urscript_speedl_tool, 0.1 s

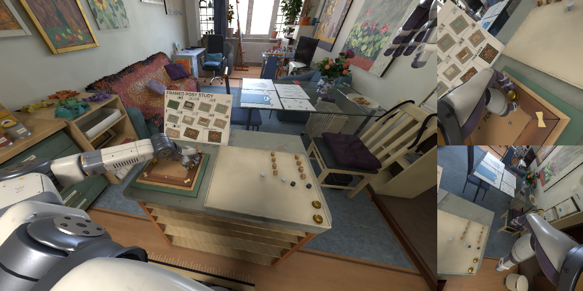R 373 55 339, 0 100 0, 42 0 91, 96, tips 15 -12 123, 21 106 124, 4 106 125, -13 107 122, -28 104 102. L -133 542 468, 0 100 -1, -57 -1 -82, 29, tips 15 -25 124, 23 -69 126, 6 -69 126, -10 -40 66, -22 -39 59. Base. Head 25 41. Camera 598, 0 66 75, 100 0 0

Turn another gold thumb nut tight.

speedl(in_tool([0.000, 0.000, 0.000, 0.00, 0.00, 0.00]), a=5) # right
rq_move(0) # right
set_thumb([0.000, 0.000, 0.000]) # right
set_index([0.000, 0.000, 0.000]) # right
set_middle([0.000, 0.000, 0.000]) # right
set_ring([0.000, 0.000, 0.000]) # right
set_little([0.000, 0.000, 0.000]) # right
speedl(in_tool([0.000, 0.000, 0.000, -0.03, 0.00, -2.10]), a=5) # left
rq_move(180) # left
set_thumb([0.000, 0.000, 0.000]) # left
set_index([0.000, 0.015, 0.000]) # left
set_middle([0.000, 0.000, 0.000]) # left
set_ring([0.000, 0.000, 0.000]) # left
set_little([0.000, 0.000, 0.000]) # left
set_base([0.000, 0.000, 0.00])
set_head([0.00, 0.00])
